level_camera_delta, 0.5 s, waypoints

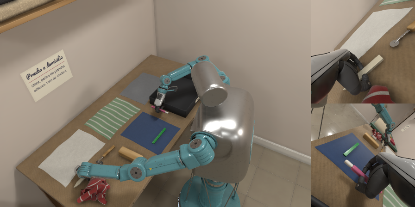R -31 1138 1157, 0 100 0, -55 0 -83, 2, tips 18 34 106, 19 57 108, 6 44 65. L -480 1210 702, 0 100 0, 82 0 -57, 7, tips 18 -31 107, 18 -62 108, 6 -44 66. Base. Camera 2006, -4 68 74, 100 6 0

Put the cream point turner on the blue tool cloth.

R500500500500500500498t500503499i501495498m500500500 L500493500500500500496t500499499i500505499m500500498
